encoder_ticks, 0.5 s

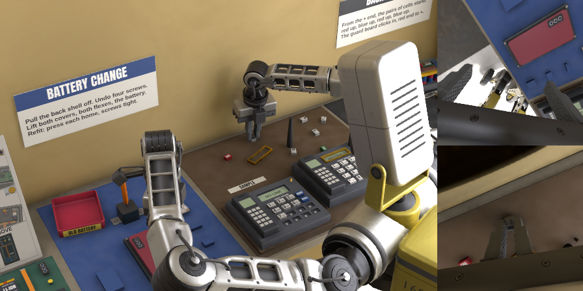R joints 99 30 -106 55 -82 81 -127, 605 -271 20, 9 -5 -99, -49 -87 0, 13. L joints 132 56 -110 100 -65 101 -111, 410 280 187, 0 0 -100, 45 -89 0, 110. Torso joints 221. Base. Camera -405 1052 1235, 52 -61 -60, -77 -64 -1
3172,2393,842,2674,1117,2974,606,13,3548,2682,798,3186,1310,3199,790,110,221,0,0,2048

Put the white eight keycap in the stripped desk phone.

3205,2419,838,2769,1114,2992,737,0,3548,2682,798,3186,1310,3199,790,110,221,0,0,2048
